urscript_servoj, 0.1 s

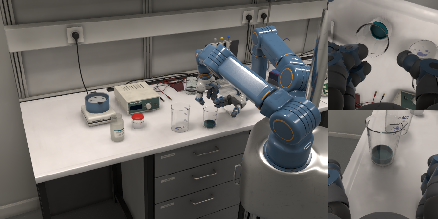R joints 52 54 -21 99 -113 -82 97, 334 -400 74, 60 72 -34, 77 -64 0, 115, tips 0 -71 116, 15 70 118, -15 70 117. L joints -32 79 31 59 -41 64 -51, 413 -295 165, -8 -15 -99, 47 87 -17, 37, tips 0 31 116, 15 -29 118, -15 -29 118. Torso joints 331. Camera 85 1191 882, 30 -83 -46, -94 -35 1
servoj([0.9156, 0.9437, -0.3746, 1.7242, -1.9671, -1.4257, 1.6959]) # right
rq_move(0) # right
set_thumb([0.000, -0.071, 0.116]) # right
set_index([0.015, 0.070, 0.118]) # right
set_middle([-0.015, 0.070, 0.117]) # right
servoj([-0.5520, 1.3775, 0.5415, 1.0288, -0.7110, 1.1166, -0.8945]) # left
rq_move(172) # left
set_thumb([0.000, 0.031, 0.116]) # left
set_index([0.015, -0.029, 0.118]) # left
set_middle([-0.015, -0.029, 0.118]) # left
set_torso([0.331])

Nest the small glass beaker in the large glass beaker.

servoj([0.9623, 0.9036, -0.4139, 1.6833, -2.0308, -1.5091, 1.7297]) # right
set_thumb([0.000, -0.072, 0.116]) # right
set_index([0.015, 0.071, 0.118]) # right
servoj([-0.5477, 1.4018, 0.5305, 1.0300, -0.7188, 1.0884, -0.8949]) # left
set_thumb([0.000, 0.030, 0.116]) # left
set_index([0.015, -0.028, 0.117]) # left
set_middle([-0.015, -0.028, 0.117]) # left
